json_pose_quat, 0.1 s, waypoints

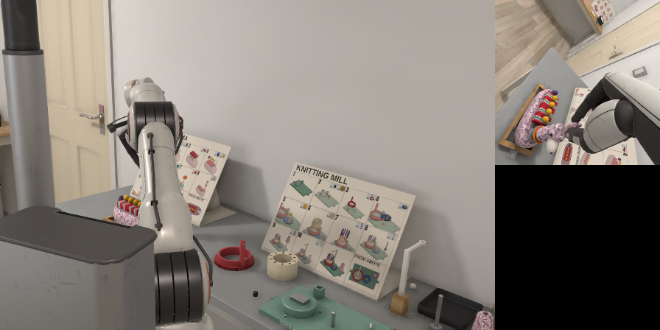R 741 510 1066, 30 -16 -94, 48 88 0, 1, tips 21 51 176, 23 82 178, 9 63 94, -14 60 84, -31 57 76. Base. Camera -608 -402 1552, 89 36 -29, 39 -92 3
{"arm": {"position": [0.741, 0.510, 1.066], "rotation": [0.166, 0.243, 0.955, -0.044], "gripper": 0.001, "thumb": [0.021, 0.051, 0.176], "index": [0.023, 0.082, 0.178], "middle": [0.009, 0.063, 0.094], "ring": [-0.014, 0.060, 0.084], "little": [-0.031, 0.057, 0.076]}, "base": [0.000, 0.000, 0.000]}

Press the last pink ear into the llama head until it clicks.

{"arm": {"position": [0.743, 0.511, 1.046], "rotation": [0.171, 0.243, 0.954, -0.038], "gripper": 0.000, "thumb": [0.022, 0.057, 0.175], "index": [0.023, 0.076, 0.176], "ring": [-0.014, 0.059, 0.084], "little": [-0.030, 0.057, 0.076]}, "base": [0.000, -0.001, 0.000]}
